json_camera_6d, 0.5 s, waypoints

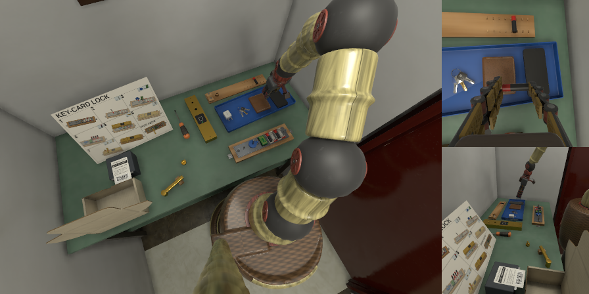R 259 -286 986, 5 5 100, 91 -41 -2, 49. Base. Camera 938, -1 -39 -92
{"arm": {"position": [0.259, -0.286, 0.986], "rotation": [-0.407, -0.911, 0.063, 0.912, -0.409, -0.022], "gripper": 0.049}, "base": [0.000, 0.000, 0.000]}

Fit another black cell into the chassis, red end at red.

{"arm": {"position": [0.264, -0.215, 0.955], "rotation": [-0.844, -0.526, 0.103, 0.534, -0.843, 0.072], "gripper": 0.045}, "base": [0.000, 0.000, 0.000]}
